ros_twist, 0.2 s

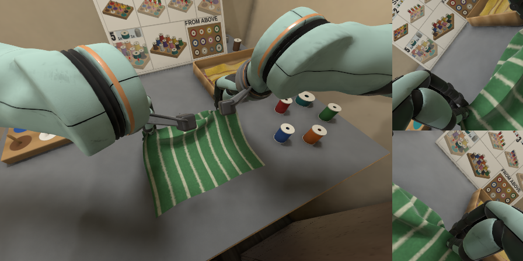R 560 -64 55, 2 0 -100, 93 36 2, 0, tips 14 37 102, 18 49 105, 5 49 104. L 500 97 56, 2 1 -100, -97 -24 -2, 0, tips 13 -37 102, 18 -47 105, 3 -47 104. Base. Head 0 28. Camera 304 0 315, 60 0 -80, 0 -100 0

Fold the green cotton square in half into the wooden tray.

right_twist: {linear: {x: 0.006, y: -0.005, z: 0.028}, angular: {x: 0.00, y: 0.00, z: 0.00}}
right_gripper: {position: 0.000}
right_thumb: {thumb_x: 0.000, thumb_y: 0.000, thumb_z: 0.000}
right_index: {index_x: 0.000, index_y: 0.000, index_z: 0.000}
right_middle: {middle_x: 0.000, middle_y: 0.000, middle_z: 0.000}
left_twist: {linear: {x: 0.004, y: -0.002, z: 0.026}, angular: {x: -0.01, y: -0.02, z: 0.00}}
left_gripper: {position: 0.000}
left_thumb: {thumb_x: 0.000, thumb_y: 0.000, thumb_z: 0.000}
left_index: {index_x: 0.000, index_y: 0.000, index_z: 0.000}
left_middle: {middle_x: 0.000, middle_y: 0.000, middle_z: 0.000}
cmd_vel: {linear: {x: 0.000, y: 0.000}, angular: {z: 0.00}}
head: {pan: 0.00, tilt: 0.00}
